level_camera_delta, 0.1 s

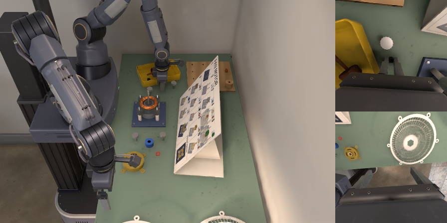R -171 830 485, 0 100 0, 0 0 -100, 110. L -28 1069 1174, 0 100 0, -1 0 -100, 14. Base. Camera 1086, 0 73 69, 100 0 0

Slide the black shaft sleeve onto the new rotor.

R500500500500500500500 L500496500500500500486 B500500500
